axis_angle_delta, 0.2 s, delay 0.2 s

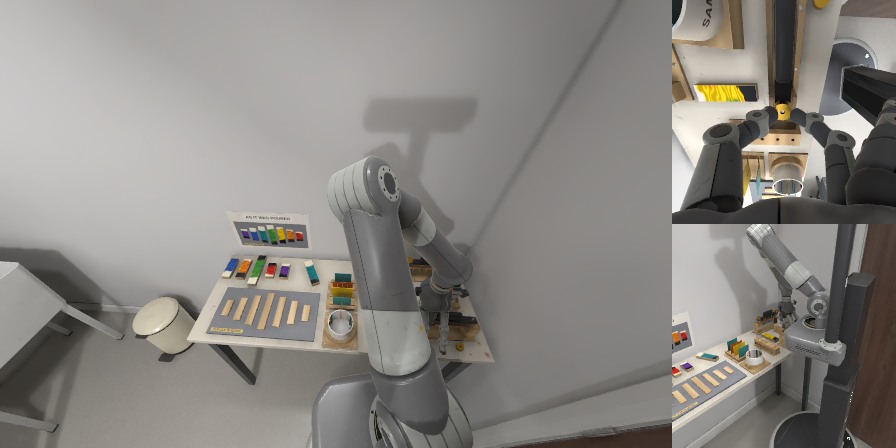R 359 -218 144, 0 1 -100, -98 21 0, 15, tips 0 -20 176, 30 125 157, 0 19 178, -30 124 157. Base. Camera 22 146 923, 73 -10 -67, -13 -99 0

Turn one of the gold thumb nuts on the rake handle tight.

position: 0.1 0.0 -0.3; rotation: 0.00 0.00 -1.00 53.3; gripper: 1.6; thumb: 0.0 -0.1 0.1; index: 0.0 0.0 0.0; middle: 0.0 0.0 0.0; ring: 0.0 0.0 0.0
base: 0.0 0.0 0.0
